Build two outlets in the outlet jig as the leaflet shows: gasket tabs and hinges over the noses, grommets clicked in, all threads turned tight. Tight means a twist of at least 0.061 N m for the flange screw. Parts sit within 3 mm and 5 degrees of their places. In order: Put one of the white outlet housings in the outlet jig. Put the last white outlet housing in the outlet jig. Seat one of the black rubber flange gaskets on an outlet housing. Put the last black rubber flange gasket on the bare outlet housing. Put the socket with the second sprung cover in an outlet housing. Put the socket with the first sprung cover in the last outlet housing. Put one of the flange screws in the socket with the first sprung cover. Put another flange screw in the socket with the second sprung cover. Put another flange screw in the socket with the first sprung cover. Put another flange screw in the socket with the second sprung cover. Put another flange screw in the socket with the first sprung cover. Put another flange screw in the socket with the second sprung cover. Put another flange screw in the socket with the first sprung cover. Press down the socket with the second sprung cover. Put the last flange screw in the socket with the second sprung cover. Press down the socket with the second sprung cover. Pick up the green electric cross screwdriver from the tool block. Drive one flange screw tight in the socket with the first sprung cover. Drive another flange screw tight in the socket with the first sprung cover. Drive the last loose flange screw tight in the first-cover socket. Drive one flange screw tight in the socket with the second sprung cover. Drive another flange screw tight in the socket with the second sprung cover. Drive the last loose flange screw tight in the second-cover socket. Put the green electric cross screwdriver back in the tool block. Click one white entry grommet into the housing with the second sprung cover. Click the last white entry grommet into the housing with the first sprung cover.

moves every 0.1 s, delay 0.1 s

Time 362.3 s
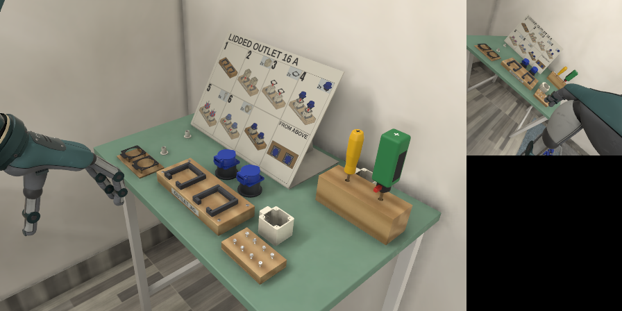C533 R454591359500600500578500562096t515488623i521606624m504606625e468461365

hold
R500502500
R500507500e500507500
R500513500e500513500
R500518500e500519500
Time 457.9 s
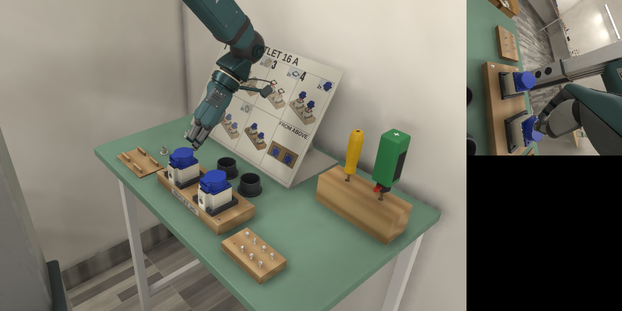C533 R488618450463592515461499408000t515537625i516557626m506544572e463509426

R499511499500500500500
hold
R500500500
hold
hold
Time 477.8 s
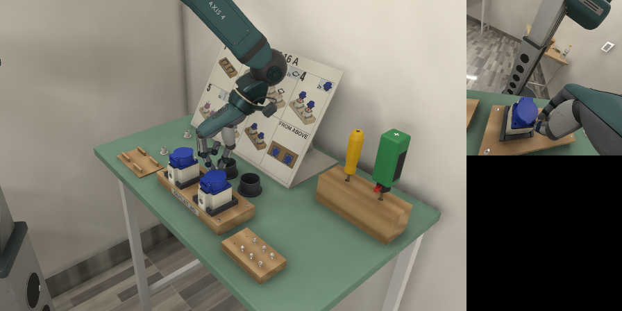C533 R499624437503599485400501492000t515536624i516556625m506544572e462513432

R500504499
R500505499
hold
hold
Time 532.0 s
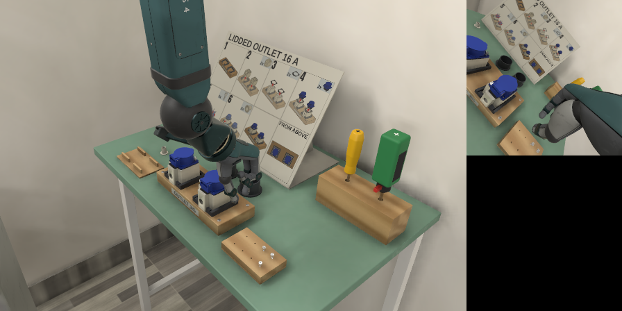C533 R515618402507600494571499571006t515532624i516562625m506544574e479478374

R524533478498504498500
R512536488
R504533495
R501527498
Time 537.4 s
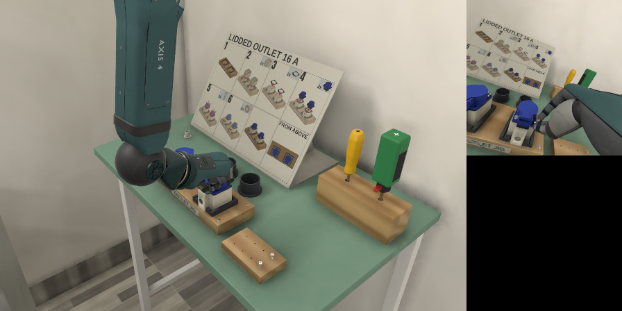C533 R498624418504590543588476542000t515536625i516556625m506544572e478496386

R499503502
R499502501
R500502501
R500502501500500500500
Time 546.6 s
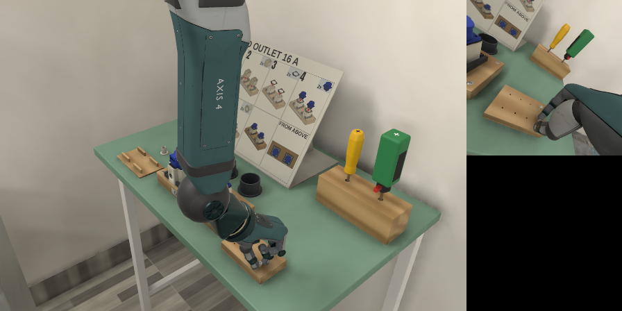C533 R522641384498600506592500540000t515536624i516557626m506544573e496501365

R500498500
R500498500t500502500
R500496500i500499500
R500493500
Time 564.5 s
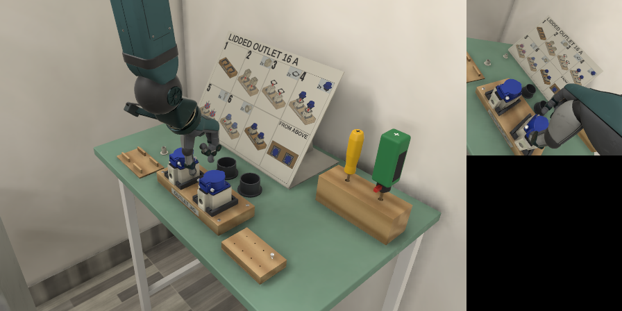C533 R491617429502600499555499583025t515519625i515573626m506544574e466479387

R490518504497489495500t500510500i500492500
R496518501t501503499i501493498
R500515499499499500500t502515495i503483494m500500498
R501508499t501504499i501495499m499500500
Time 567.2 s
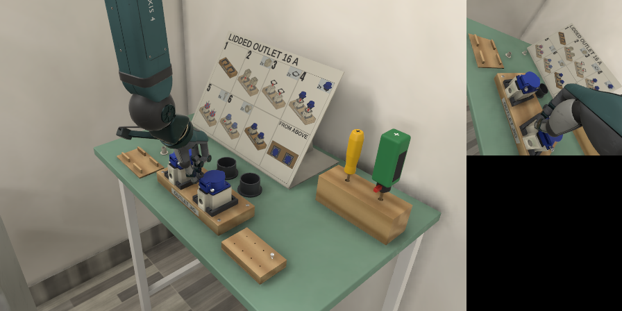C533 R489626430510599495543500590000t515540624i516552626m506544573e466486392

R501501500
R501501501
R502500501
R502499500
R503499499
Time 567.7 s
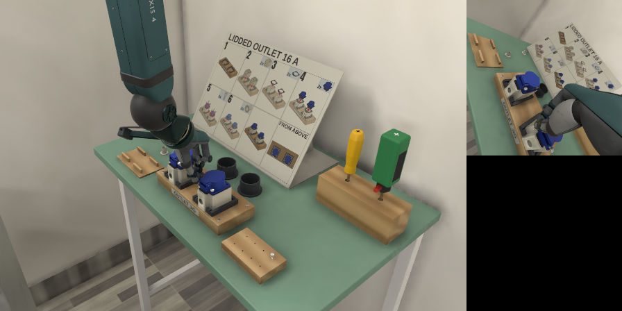C533 R489626430510599495543500590000t515540624i517552626m506544573e466487392

hold
R501500500500500500500
R501500500
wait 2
R494490503
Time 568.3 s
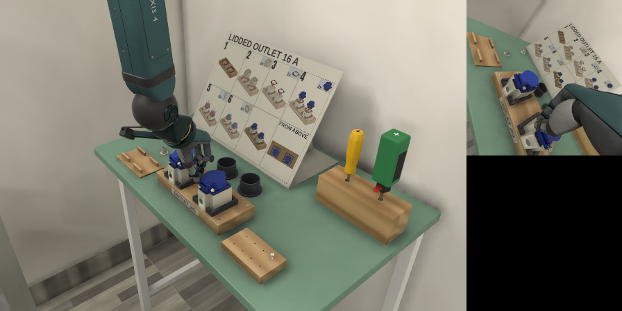C533 R490626430510599495543500590000t515540624i517551625m506544573e466487391

R490482504502501502500t500499500i500501500
R496480498505509505500t500494500i499507500m500500501
R506483489510519508500t500491500i499511500m500500502
R514490480516530512500
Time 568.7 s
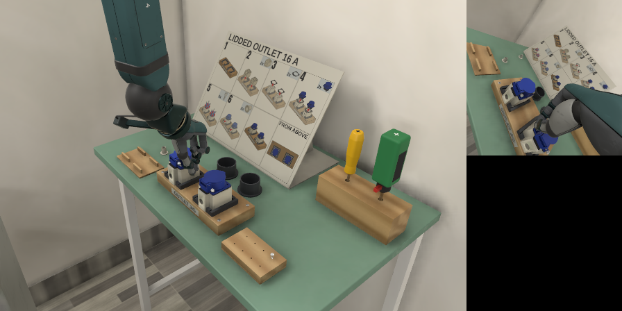C533 R488620430507600498548498588000t515538624i516553626m506544573e464481390

R518496475521537515500
R519501472523539516500
R518505472523537515500
R514512478519529512500
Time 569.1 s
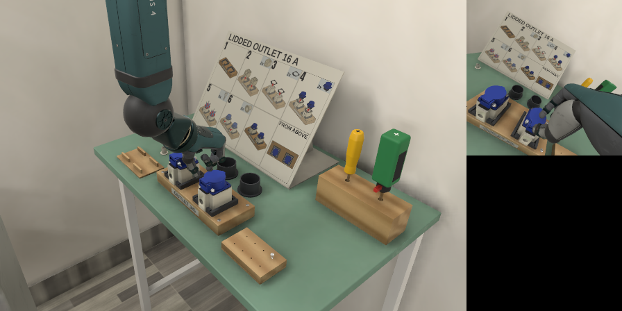C533 R494617422491596528586493550007t515531624i516562626m506544575e472482384

R510517485514520508500
R506519493508510504500
R502517499
R501510500
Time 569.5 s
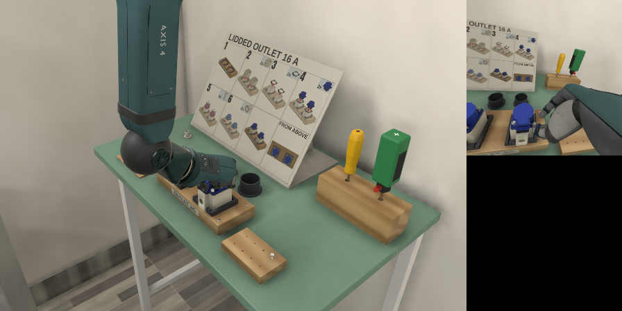C533 R499623416491586551598499520007t515531624i516563626m506544575e479492384

R500504500500500500500
hold
hold
R500500501
R499501503
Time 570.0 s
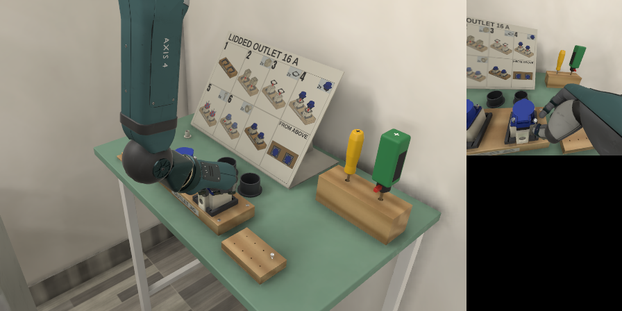C533 R499626416491585551598499519007t515531624i516563626m506544575e479495385

R499501503
hold
R500500500500500500500
hold
Rt500505500i500494500
hold
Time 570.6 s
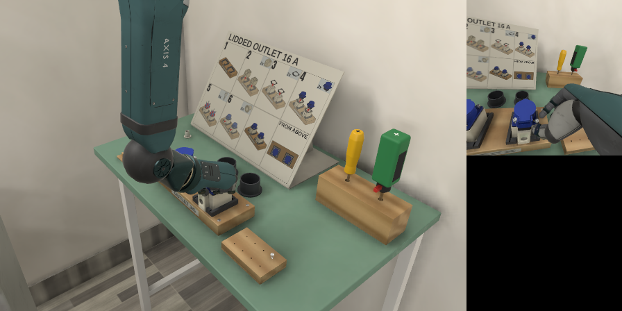C533 R498626417490585552598499520007t515531624i516563626m506544575e479495385

Rt500505500i500494500
Rt500505500i501494500
Rt500504500i501494500
Rt500504500i501494499
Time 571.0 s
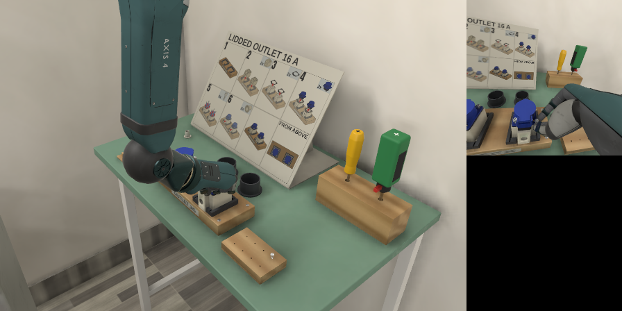C533 R498626417490585551598499520000t515536624i516556626m506544575e479495385

Rt500504500
R500501500t500505500
R501501501t500501499i500498499m500500499
R501500502t500501499
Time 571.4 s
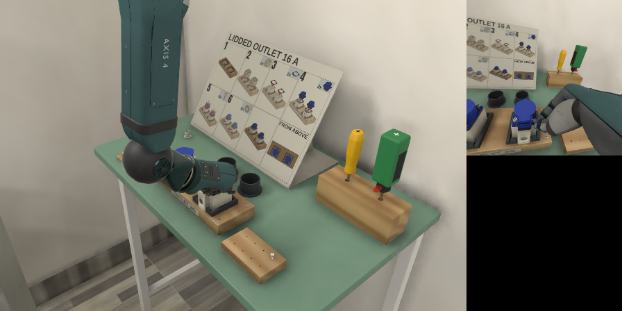C533 R498626417490585551598499520000t515540625i517552626m506544575e479495385

R500499502t500501499m500500498
R500499502
R500499502i500498500
hold
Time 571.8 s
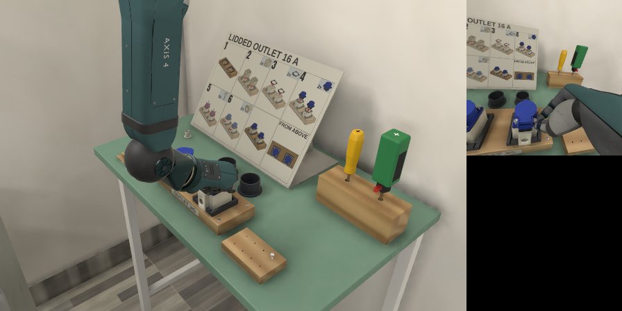C533 R499626418490585552598499520000t515539624i517551625m506544573e479495385

R500500501500500500500
hold
hold
R501490493499501500500
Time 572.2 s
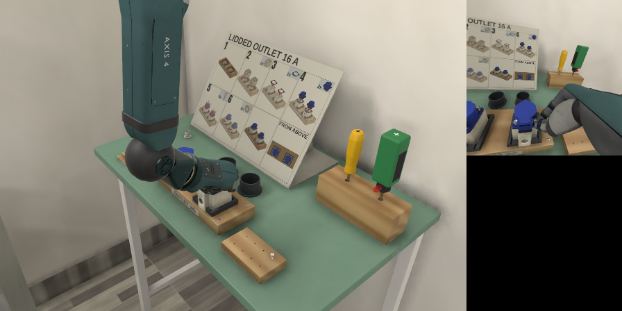C533 R499626418490585552598499520000t515540624i517551626m506544572e479495385

R501480490498500499500t500499500i500501500
R491478506494490496500t500495500i499507500m500500501
R479482526488479493500t500492500i498512500m500500502
R470490541484471491500i498513500
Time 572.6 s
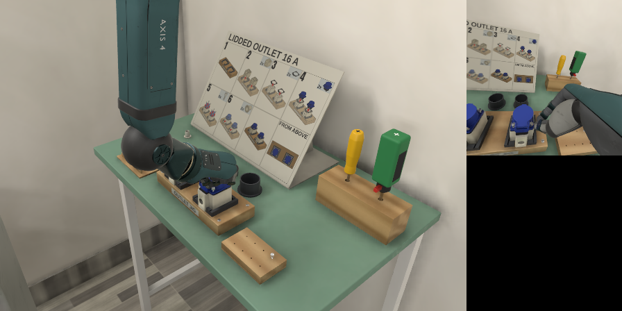C533 R498619417490588547597498526000t515538625i516552626m506544573e477488384

R464496548483466490500i499507500
R463498548484466489500
R464498546486468489500
R466500541488471491500
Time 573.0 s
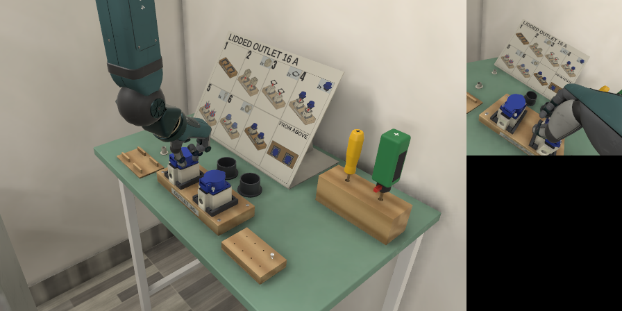C533 R483617435489598519573495568007t515531624i515563626m506544575e463481391

R470501535490475492500t500499500i500501500
R478506525493482494500
R486512516496489496500
R492515508498495498500
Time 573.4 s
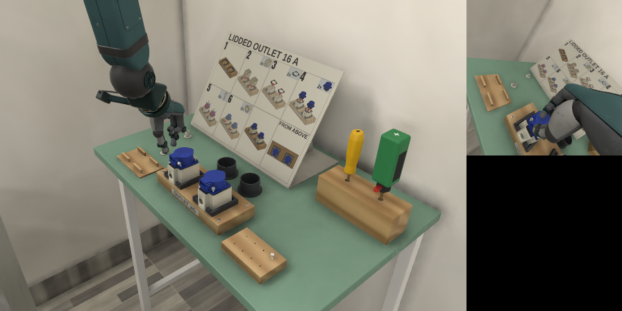C533 R472618448498600501542500591008t515531624i515563626m506544575e453482396

R497514503
R499508500501500500500
hold
hold
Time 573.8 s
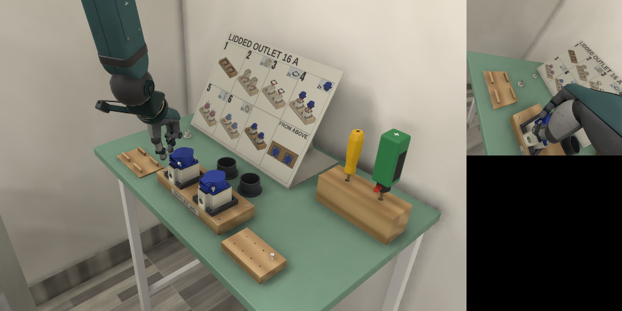C533 R470624450500600500538500593008t515530624i515563626m506544575e452487399

hold
R498500495
R497501489
R498501491500501500500
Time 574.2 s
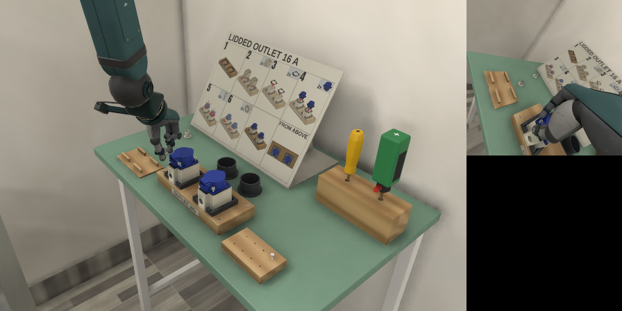C533 R469624449500600500538500592008t515530624i515563626m506544575e452486399

R500500495
R501500498
hold
hold
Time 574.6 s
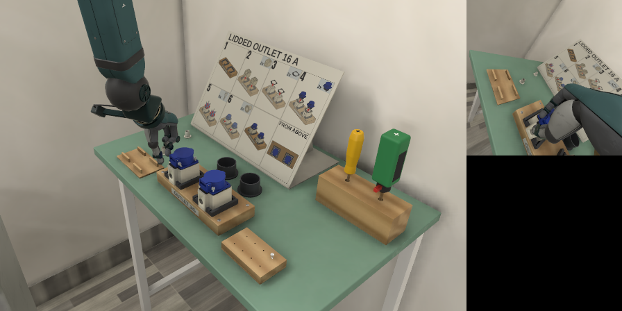C533 R469624447500600500539500592008t515530624i515563626m506544575e453486398

hold
hold
hold
hold
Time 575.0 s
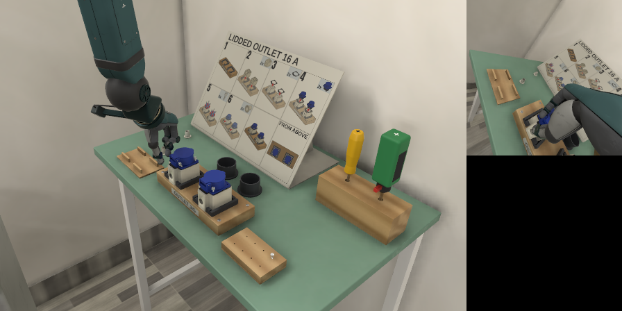C533 R469624447500600500539500592008t515530624i515563626m506544575e453486398

hold
hold
hold
hold
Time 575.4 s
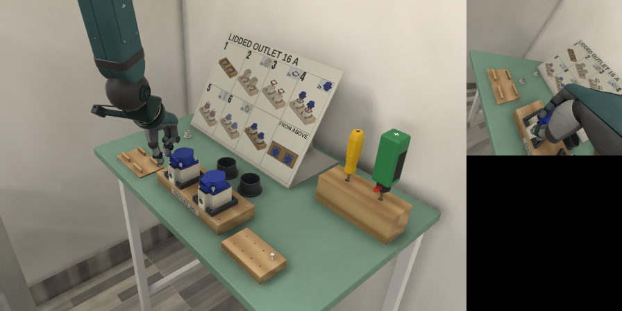C533 R469624447500600500539500592008t515530624i515563626m506544575e453486398

hold
hold
hold
hold
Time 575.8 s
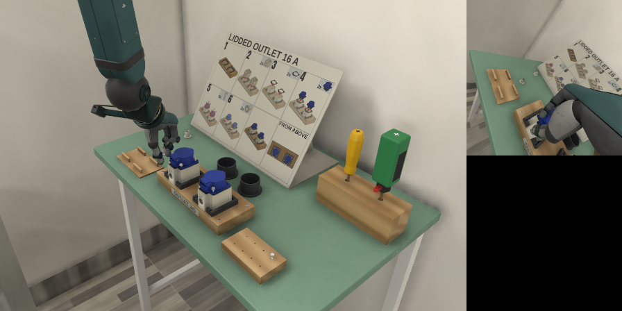C533 R469624447500600500539500592008t515530624i515563626m506544575e453486398

hold
hold
hold
hold
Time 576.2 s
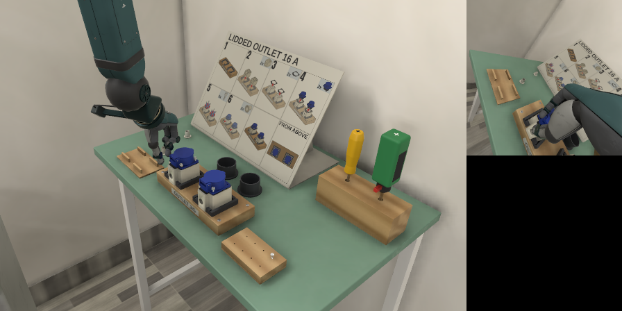C533 R469624447500600500539500592008t515530624i515563626m506544575e453486398

hold
hold
R501491501502504502500t500501500i500499500
R503483500506509504500t501505499i501495499m500500499
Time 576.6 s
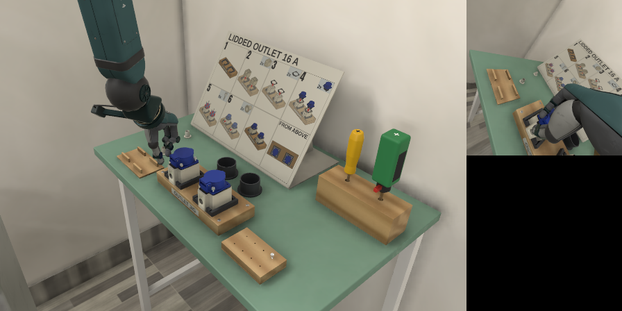C533 R469624447500600500539500592008t515530624i515563626m506544575e453486398

R508488493513520510500t501510497i501490497m500500497
R514499486519531515500t500501500i499500500m500499500
R517504483523535518500i499503501m500500501
R518506482525534519500
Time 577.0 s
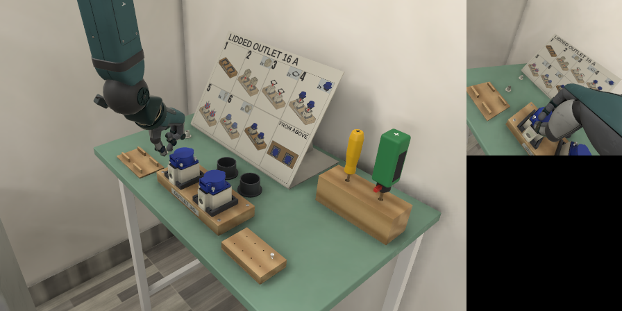C533 R472619445488597520565493576000t516537623i516556624m506544573e456484396

R516509483526532519500
R514512484525528518500t500499500i500501500
R510514490517518512500
R505515497508508506500t500499500
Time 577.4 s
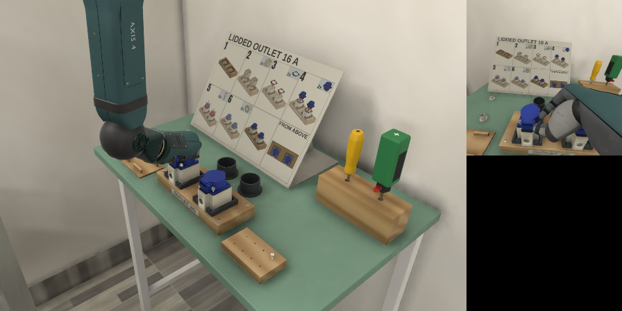C533 R479622440480577561594496535005t515533624i515561625m506544574e464497397

R501510500
hold
R501500499
hold
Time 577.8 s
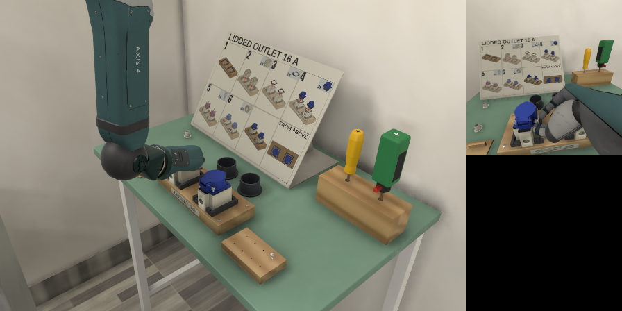C533 R480626439481571567596500528005t515532624i516561625m506544575e465503398

hold
hold
R499500502
R499501504
hold
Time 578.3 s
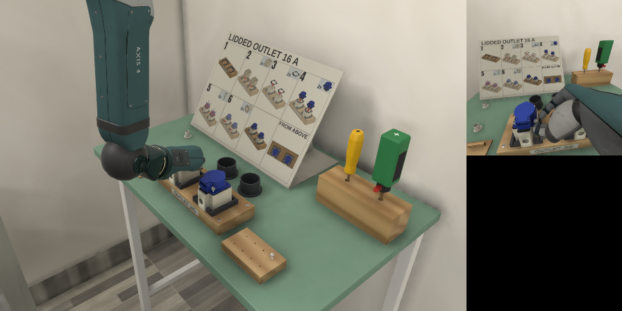C533 R480626439481571567596500528005t515532624i516561625m506544575e465503398

hold
hold
Rt500504500i500496500
hold
R500501500t500504500i500495500
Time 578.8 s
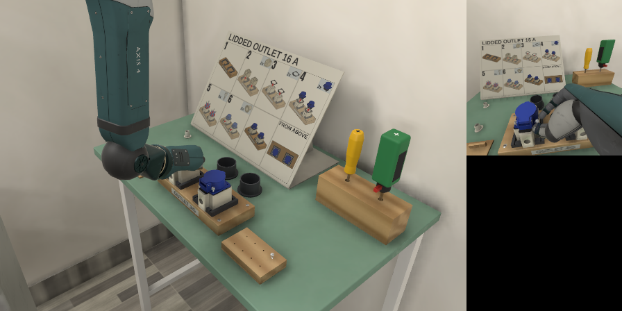C533 R480626440480571567596500528003t515534624i516559625m506544575e465503398

Rt500504500i501495500
Rt500504500i501495500
Rt500504500i501495500
Rt500504500i500496500
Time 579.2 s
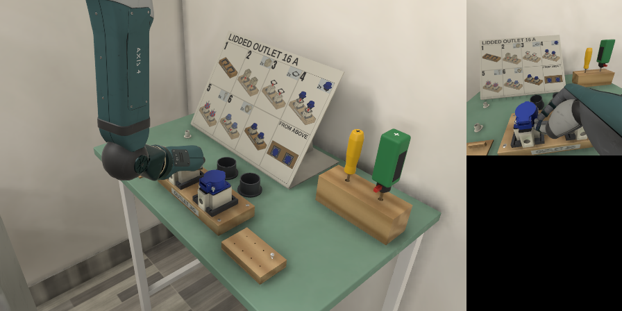C533 R480627440481571567596500528000t515538624i517554626m506544575e465503398

Rt500504500
Rt500501499i500497499m500500499
Rt500501499
Rt500501499m500500498
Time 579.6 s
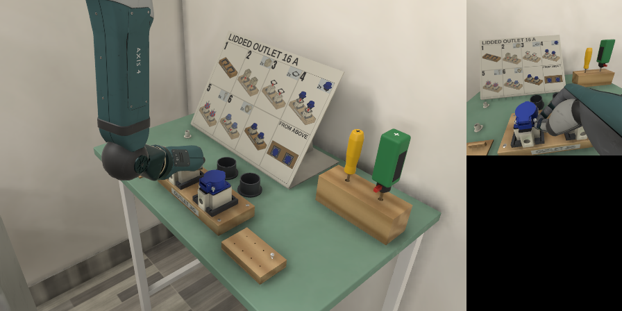C533 R480627440481571567596500528000t515540624i516552626m506544574e465503398

hold
hold
hold
R500500501
R500499502500500500500
